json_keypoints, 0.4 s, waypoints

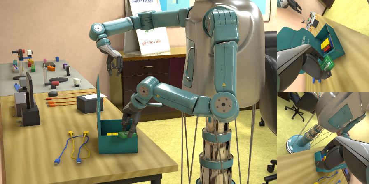R 438 -265 1035, 4 12 -99, -76 65 4, 17, tips 15 24 124, 15 69 125, 6 44 75. L 391 182 886, 27 12 -95, -38 92 0, 27, tips 15 -17 124, 15 -73 125, 6 -44 65. Base. Camera 410 1787 1416, -4 -97 -23, -100 5 -2
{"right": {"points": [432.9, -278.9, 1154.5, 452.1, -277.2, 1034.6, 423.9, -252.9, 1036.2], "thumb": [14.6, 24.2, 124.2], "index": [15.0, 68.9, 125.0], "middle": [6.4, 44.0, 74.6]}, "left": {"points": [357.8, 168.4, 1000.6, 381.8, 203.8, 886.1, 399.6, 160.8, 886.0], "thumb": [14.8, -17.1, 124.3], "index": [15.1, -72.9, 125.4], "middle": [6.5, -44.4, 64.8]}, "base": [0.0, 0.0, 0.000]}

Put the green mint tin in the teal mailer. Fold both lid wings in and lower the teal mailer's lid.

{"right": {"points": [433.0, -279.0, 1154.4, 452.3, -277.3, 1034.5, 423.9, -253.0, 1036.1], "thumb": [14.4, 24.1, 124.2], "index": [14.8, 69.0, 125.0], "middle": [6.4, 44.1, 74.5]}, "left": {"points": [386.0, 56.3, 1011.3, 419.9, 75.7, 896.8, 422.9, 43.8, 896.7], "thumb": [14.8, -24.4, 123.4], "index": [16.3, -66.9, 124.3], "middle": [6.5, -44.9, 64.3]}, "base": [0.1, -0.1, 0.000]}
